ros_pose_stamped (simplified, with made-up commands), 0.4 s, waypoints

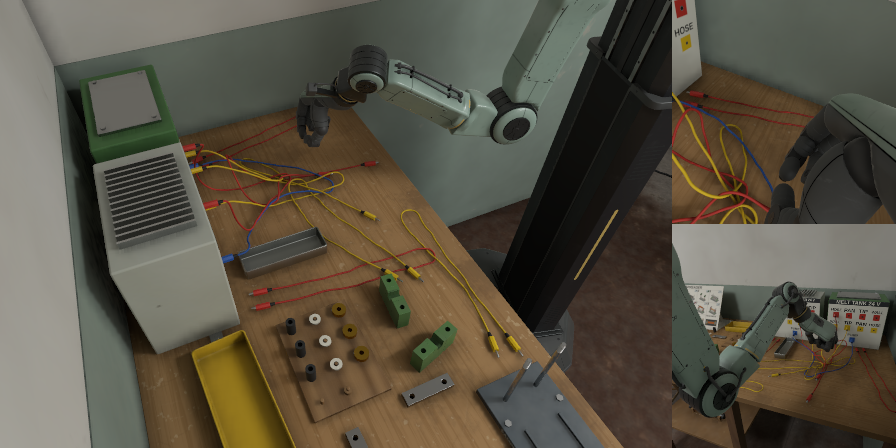R 586 -78 128, 32 14 -94, 23 -97 -7, 0, tips 22 42 129, 25 67 131, 8 53 90, -13 49 80. Base. Camera 647 813 827, -10 -66 -74, -99 15 -1
pose: {position: {x: 0.5856, y: -0.0776, z: 0.1278}, orientation: {x: -0.978, y: -0.110, z: -0.169, w: 0.053}}
gripper: {position: 0.0000}
thumb: {thumb_x: 0.0223, thumb_y: 0.0419, thumb_z: 0.1289}
index: {index_x: 0.0245, index_y: 0.0670, index_z: 0.1310}
middle: {middle_x: 0.0081, middle_y: 0.0525, middle_z: 0.0898}
ring: {ring_x: -0.0133, ring_y: 0.0486, ring_z: 0.0797}
base: {forward: 0.0000, left: 0.0000, turn_left: 0.000}

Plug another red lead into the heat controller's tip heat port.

pose: {position: {x: 0.5130, y: -0.0832, z: 0.0706}, orientation: {x: -0.979, y: -0.090, z: -0.183, w: 0.028}}
gripper: {position: 0.0004}
thumb: {thumb_x: 0.0223, thumb_y: 0.0483, thumb_z: 0.1289}
index: {index_x: 0.0255, index_y: 0.0634, index_z: 0.1310}
middle: {middle_x: 0.0080, middle_y: 0.0527, middle_z: 0.0900}
ring: {ring_x: -0.0133, ring_y: 0.0486, ring_z: 0.0795}
